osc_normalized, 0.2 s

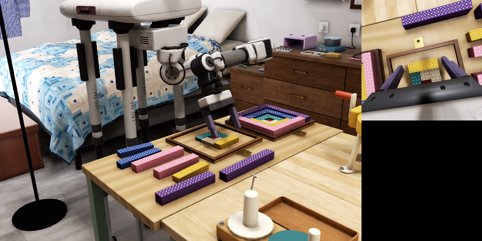R 650 -189 923, 46 -6 -89, -12 -99 0, 97. Camera 1337 -1129 1391, -64 68 -35, 74 68 -4

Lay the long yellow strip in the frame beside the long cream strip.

[0.015, -0.087, 0.001, 0.000, 0.000, -0.158, -0.04]
